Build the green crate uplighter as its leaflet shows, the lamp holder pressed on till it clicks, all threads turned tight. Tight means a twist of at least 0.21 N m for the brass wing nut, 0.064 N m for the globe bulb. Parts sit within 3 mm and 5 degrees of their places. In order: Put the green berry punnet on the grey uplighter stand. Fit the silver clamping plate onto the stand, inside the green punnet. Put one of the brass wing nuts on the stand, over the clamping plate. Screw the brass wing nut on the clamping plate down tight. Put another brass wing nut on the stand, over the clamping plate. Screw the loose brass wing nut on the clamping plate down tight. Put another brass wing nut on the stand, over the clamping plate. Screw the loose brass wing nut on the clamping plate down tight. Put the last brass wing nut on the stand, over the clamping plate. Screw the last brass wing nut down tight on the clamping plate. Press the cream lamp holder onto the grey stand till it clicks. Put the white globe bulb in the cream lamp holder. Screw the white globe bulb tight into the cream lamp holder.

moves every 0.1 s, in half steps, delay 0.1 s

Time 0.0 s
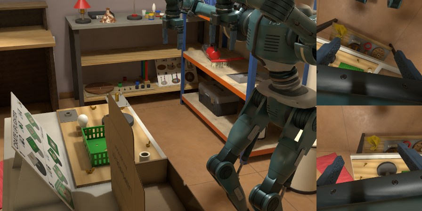C523 R517617708500600500552500414110e545583774 L561600643500600499551499414110e592550574

hold
B502499499
B506495497
B511489495
B517483492
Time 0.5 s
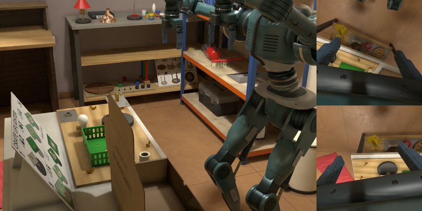C523 R515617708500600500551500414110e544583775 L559600643500600499550499414110e590550574

B523478489
B528475487
B532471485
B535467483
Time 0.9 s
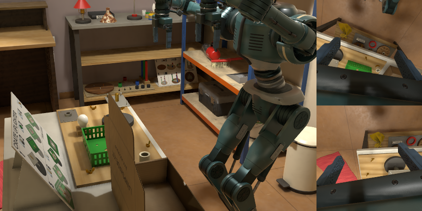C523 R503617716500600500548500412110e535583780 L545600649500600499548499412110e575550578

B538465482
B540463482
B540462481
B540462481
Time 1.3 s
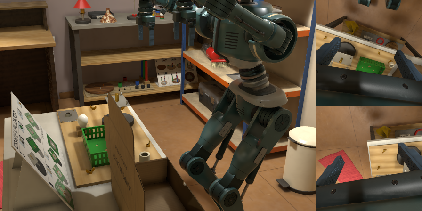C523 R484617727500600500543500410110e519583790 L522600659500600499543499410110e549550586

B539463481
B538465482
B535468483
B532471485
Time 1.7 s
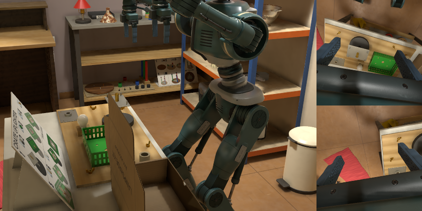C523 R465617741500600500538500408110e504583801 L499600670500600499538499407110e522550596

B527474487
B523478489
B518483492
B513489494
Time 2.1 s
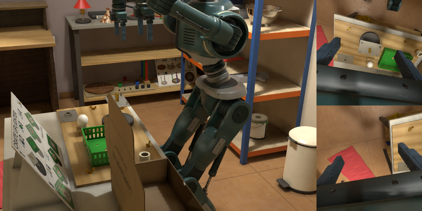C523 R452617750500600500535500406110e493583810 L484600679500600499534499406110e503550604

B507494497
hold
hold
hold
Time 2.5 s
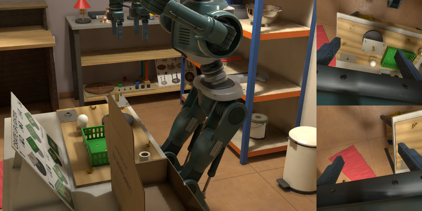C523 R450617752500600500534500406110e490583812 L481600680500600499533499406110e497550607

hold
hold
R500504500 L500504500
R500512500e500512500 L500512500e500512500
R500526500e500528500 L500526500e500528500
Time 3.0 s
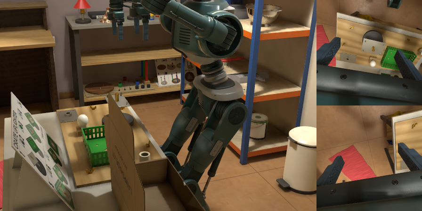C523 R450617752500600500534500406110e490583812 L481600680500600499533499406110e497550606

R500540500e500540500 L500540500e500540500
R500550500e501546502 L500550500e497546499
R500548500e501544502 L500548500e497544499
R500544500e500540500 L500544500e500540500
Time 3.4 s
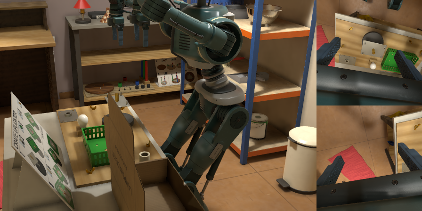C523 R450625752500600500534500406110e490591812 L481608680500600499533499406110e497557606

R500540500e500538500 L500540500e500538500
R500536500e500538500 L500536500e500538500
R500536500e500538500 L500536500e500538500
R500538500e500538500 L500538500e500540500
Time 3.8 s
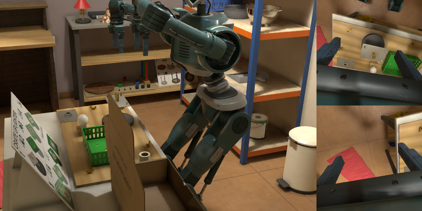C523 R450634752500600500534500406110e490599812 L481617680500600499533499406110e497566606

R500540500e500538500 L500540500e500540500
R500540500e500540500 L500540500e500540500
R500540500e500540500 L500540500e500540500
R500538500e500540500 L500538500e500538500
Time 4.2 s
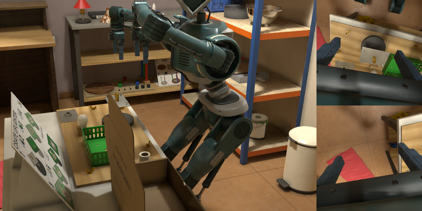C523 R450643752500600500534500406110e490608812 L481626680500600499533499406110e497575606

R500538500e500538500 L500538500e500538500
R500530500e500536500 L500530500e503534501
R500518500e497528499 L500518500e504526502
hold
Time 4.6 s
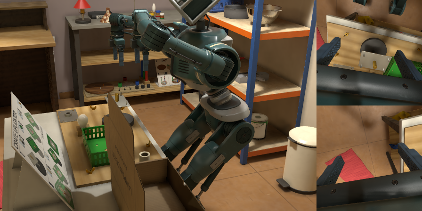C523 R450651752500600500534500406110e490617812 L481634680500600499533499406110e497584606

hold
R500500500
hold
hold
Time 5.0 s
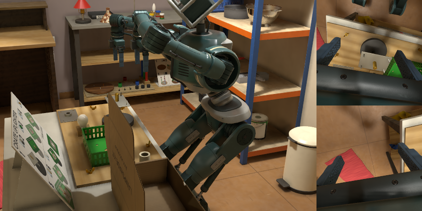C523 R450651752500600500534500406110e490617812 L481634680500600499533499406110e497584606

R504492488500502500500 L500502488500492500460
R510478473500506500500 L497502472500484500460
R517456446500512500500 L490500445500470500460
R525442425500518500500 L488500421500454500460
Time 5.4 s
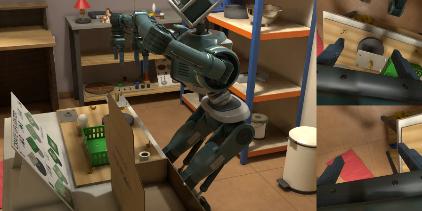C523 R451648748500600500531500405110e488615811 L480635676500600499541499409092e499584604

R528450414500520500500e460412456 L484502400500442500460
R529466415498520501500 L483506389500436500460
R522482436498514501500 L481518386500434500461e561514419
R513492460499508498500 L482536385500432500500e562524424
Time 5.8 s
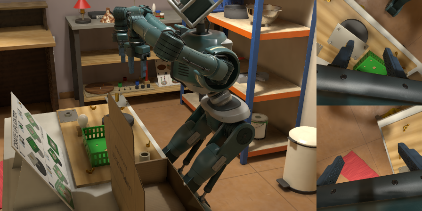C523 R457639731499600500517500402110e480598803 L477635654500600500576500435056e508586588

R506498483499504498500 L482558385500432500500e560534429
R501500495 L481576386500432500500
L481586386500432500500
L481590386500434500500
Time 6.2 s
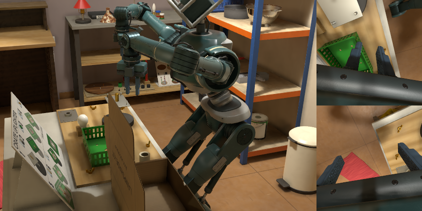C523 R459638728500600500515500401110e478594799 L473649629500600500598500481030e521593573

L481586395500438500500
L484576407500446500500
L488558430500460500500e525526483
L493538453498472501500e515512491
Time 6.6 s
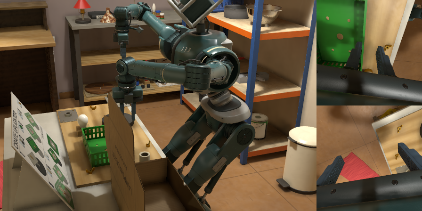C523 R459638728500600500515500401110e478594799 L470668606501600501596499526030e532605563

L494518478498486501500
L499506494
hold
hold
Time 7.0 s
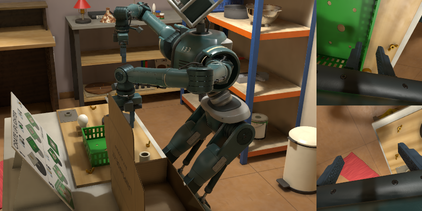C523 R459638728500600500515500401110e478594799 L469670603500600500595500532030e533606562

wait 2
L497508499
L496518498
L499536498
L500548500
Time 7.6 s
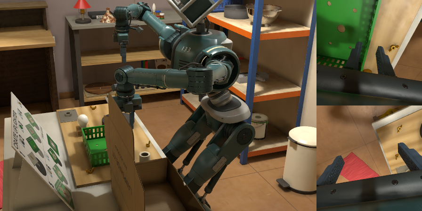C523 R459638728500600500515500401110e478594799 L469672603500600500595500532030e532606562

L500550500
L500544500
L500530500
L500516500
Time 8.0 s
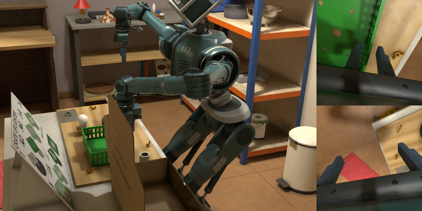C523 R459638728500600500515500401110e478594799 L469682603500600500595500532030e531611562

hold
hold
L500500500500500500497
hold
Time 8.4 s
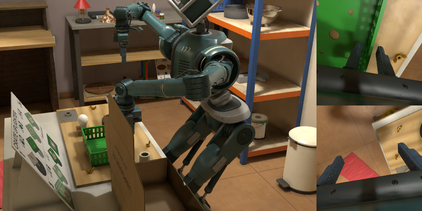C523 R459638728500600500515500401110e478594799 L469684603500600500595500532030e531611562

L500500500500500500497
L500500500500500500497
hold
L500500500500500500497
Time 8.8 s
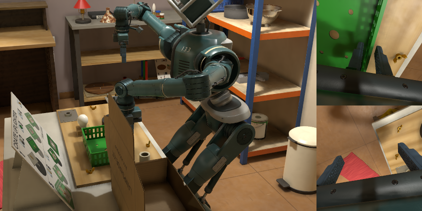C523 R459638728500600500515500401110e478594799 L469684603500600500595500532024e531611562

hold
L500500500500500500497
hold
L500500500500500500497
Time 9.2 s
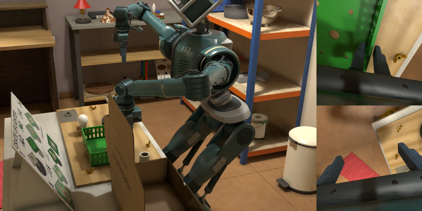C523 R459638728500600500515500401110e478594799 L469684603500600500595500532018e531611562

hold
L500500500500500500497
hold
L500500500500500500497
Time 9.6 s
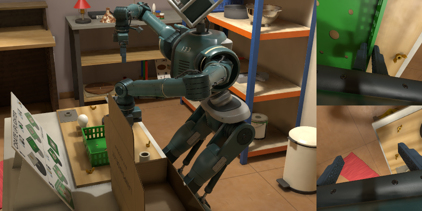C523 R459638728500600500515500401110e478594799 L469684603500600500595500532012e531611562

hold
L500500500500500500497
hold
hold
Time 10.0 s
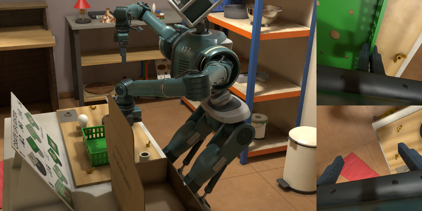C523 R459638728500600500515500401110e478594799 L469684603500600500595500532004e531611562

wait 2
L500490500
L500478500
L500456500
L500436500e510470501
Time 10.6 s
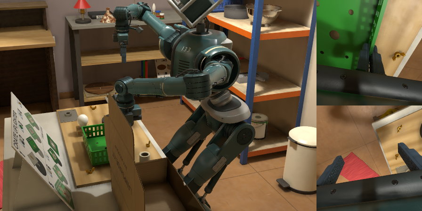C523 R459638728500600500515500401110e478594799 L469681603500600500595500532004e531611562

L500418500
L501410502500502500500
L502408511
L502410527
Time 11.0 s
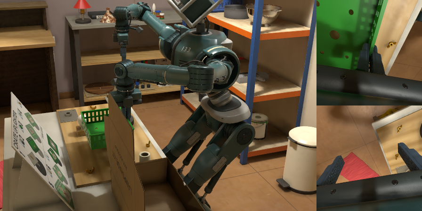C523 R459638728500600500515500401110e478594799 L469663603500600500595500532004e533604563

L504416554e483454522
L507426578
L508444600
L509464613
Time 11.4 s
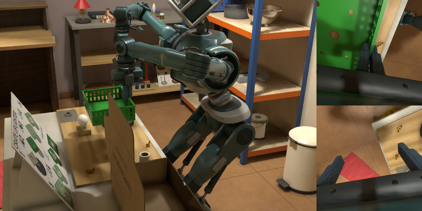C523 R459638728500600500515500401110e478594799 L470646616500600500595500532004e530595567

L510484618
L510494618e442466558
L510500615e443468564
L509500613500498500500e444472571
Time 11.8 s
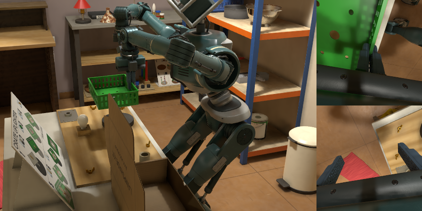C523 R459638728500600500515500401110e478594799 L472643641500600500595500532004e518588578

L507506598e450482565
L505510579e462488553
L505512551
L502512527
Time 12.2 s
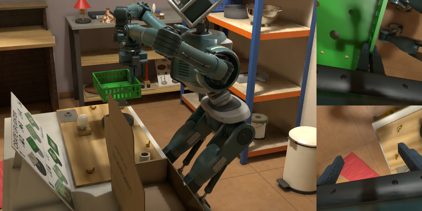C523 R459638728500600500515500401110e478594799 L473645661501600499595500533004e507583592

L501508509
hold
hold
hold
L497500499501500502500
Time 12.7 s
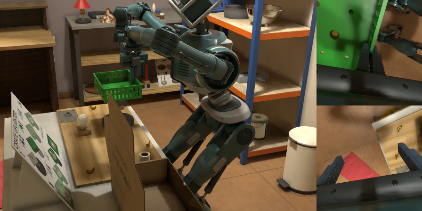C523 R459638728500600500515500401110e478594799 L474646663500600500595500533004e505584594

L496504498502502503500
L499510498
L500516500
L498518501
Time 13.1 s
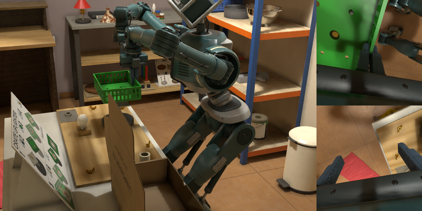C523 R459638728500600500515500401110e478594799 L473648663499600501595501532004e505584593

L500518500
L500510500
L500504500
hold
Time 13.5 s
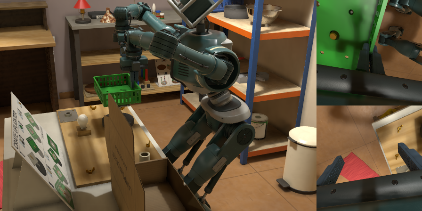C523 R459638728500600500515500401110e478594799 L473651663499600501595501532004e504586593

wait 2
L500500500
L500504500
L500508500
L500510500
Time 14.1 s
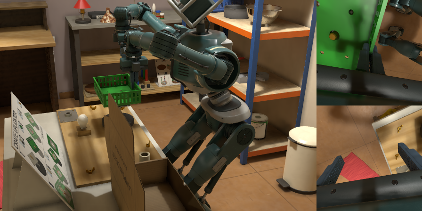C523 R459638728500600500515500401110e478594799 L473652663499600501595501532004e504586593

L500512500
L500512500
L500510500
L500510500
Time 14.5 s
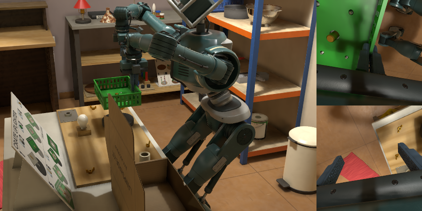C523 R459638728500600500515500401110e478594799 L473654663499600501595501532004e503587593

L500512500
L498510501
L498510501
L500510500
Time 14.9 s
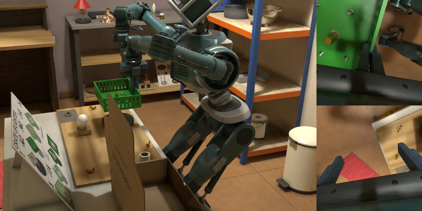C523 R459638728500600500515500401110e478594799 L473657663499600501595500532004e502588593

L500500500
hold
L499498498
hold
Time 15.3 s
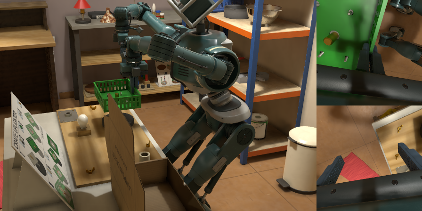C523 R459638728500600500515500401110e478594799 L473657663499600501595501532004e502588593

hold
hold
L500498500500500500526
L500500500
hold
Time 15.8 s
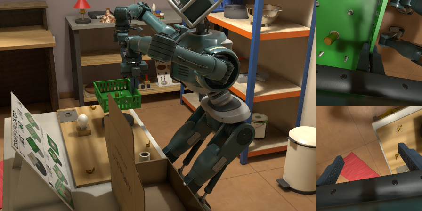C523 R459638728500600500515500401110e478594799 L473657663499600501595500532008e502589593

hold
hold
hold
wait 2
R490500492500500500460 L502490499
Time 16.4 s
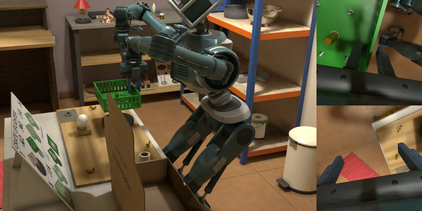C523 R459638728500600500515500401110e478594799 L473657663499600501595500532030e502589593

R477500481500502500460 L502478499
R458500465500504500460 L501456497
R440500450500504500460 L502440492
R424500436500506500463e455462429 L509436472
